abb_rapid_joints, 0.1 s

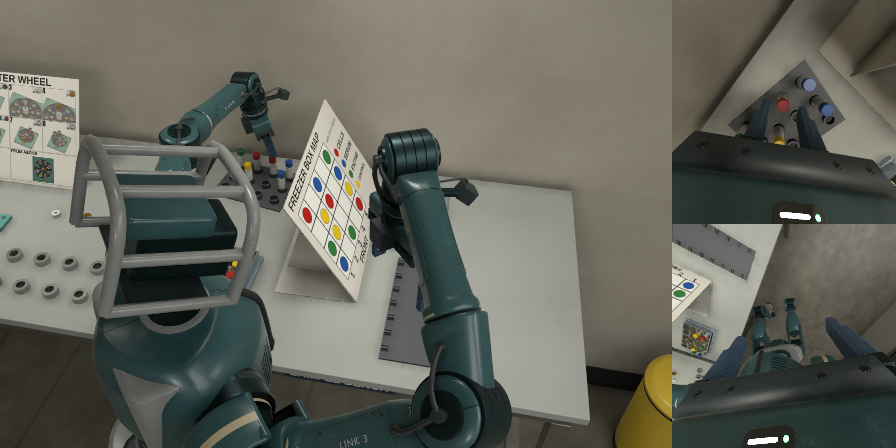R joints 135 33 -82 94 -47 116 -106, 328 -128 447, 0 0 -100, 0 -100 0, 110. L joints 90 68 -96 31 -75 79 -51, 455 698 100, 21 -4 -98, -21 -98 0, 37. Torso joints 405. Base. Camera -34 -644 1122, 33 66 -68, 88 -47 -2
T_ROB_R: MoveAbsJ [134.5,32.5,-82.2,93.6,-46.6,115.6,-105.8], vmax, fine, tool0;
T_ROB_R: g_MoveTo 110.0;
T_ROB_L: MoveAbsJ [89.9,68.2,-95.8,31.2,-75.4,78.6,-50.5], vmax, fine, tool0;
T_ROB_L: g_MoveTo 36.6;
Set_torso [405.0];
Set_base [0.0,0.0,0.0];

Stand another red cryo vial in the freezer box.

T_ROB_L: MoveAbsJ [87.3,67.2,-95.5,29.5,-74.0,77.2,-51.6], vmax, fine, tool0;
